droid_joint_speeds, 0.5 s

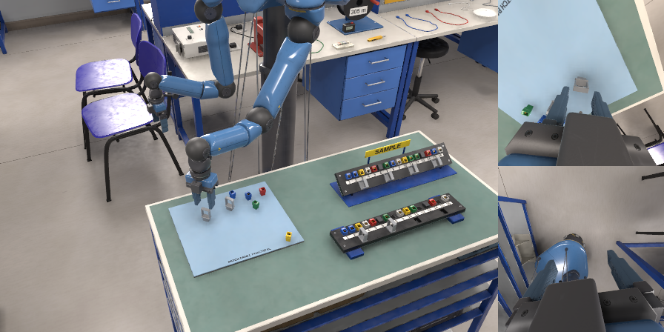R joints 44 -13 124 0 -111 -19, 271 -400 -7, 0 0 -100, -42 -91 0, 94. L joints -4 42 66 0 -108 15, 659 174 92, -1 1 -100, 19 -98 -1, 43. Torso joints 697. Base. Camera 1506 953 1148, -64 -45 -62, -56 83 -3

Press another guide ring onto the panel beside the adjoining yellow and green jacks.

[0.00, 0.00, 0.00, 0.00, 0.00, 0.00, 0.00, 0.00, -0.03, -0.06, 0.01, 0.09, -0.01, 0.54, 0.000, 0.000, 0.000, 0.000]
